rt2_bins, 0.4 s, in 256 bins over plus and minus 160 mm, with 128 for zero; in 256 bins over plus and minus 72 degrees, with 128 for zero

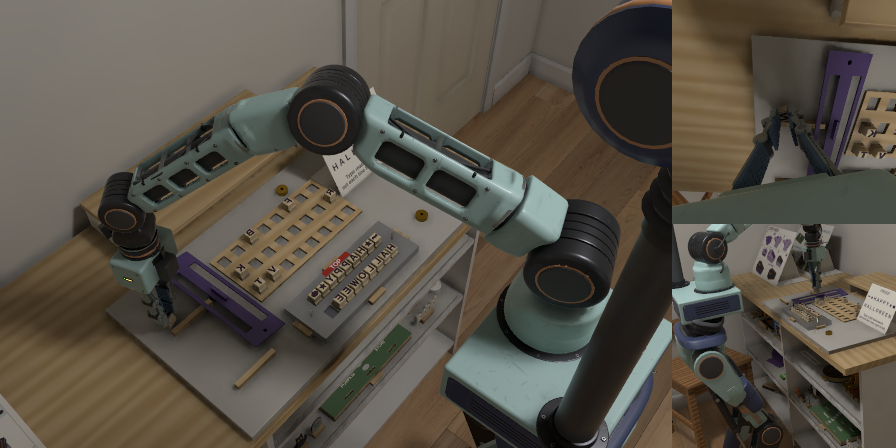R 578 301 57, 0 0 -100, 32 -95 0, 15. Base. Camera -126 626 1095, 44 -49 -76, -76 -65 -2

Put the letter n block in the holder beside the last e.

0 111 113 166 128 128 140 240 128 128 128
